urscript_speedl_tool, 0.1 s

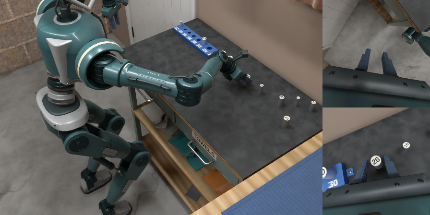R 303 1039 1199, 65 71 28, 39 0 -92, 40. L -295 1019 1635, 8 100 5, -45 8 -89, 30. Base. Camera 1884, -4 71 71, 100 6 0

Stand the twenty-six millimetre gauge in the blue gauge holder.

speedl(in_tool([0.000, -0.003, 0.034, 0.00, 0.00, 0.00]), a=5) # right
rq_move(176) # right
speedl(in_tool([0.000, 0.000, 0.000, 0.00, 0.00, 0.00]), a=5) # left
rq_move(185) # left
set_base([0.000, 0.000, 0.00])
